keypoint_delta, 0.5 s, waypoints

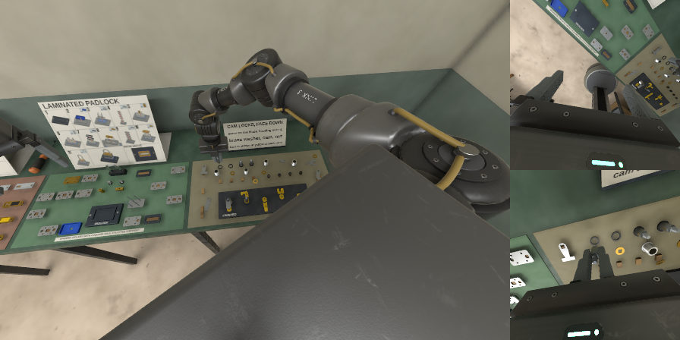R -165 676 485, 0 100 0, 99 0 12, 14. L -477 339 203, 0 100 0, 81 0 58, 110. Head -36 58. Camera 745, 0 85 53, 100 0 0

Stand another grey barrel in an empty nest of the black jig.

R563480448514499501487499498 L500500500500500500501500500 E500500
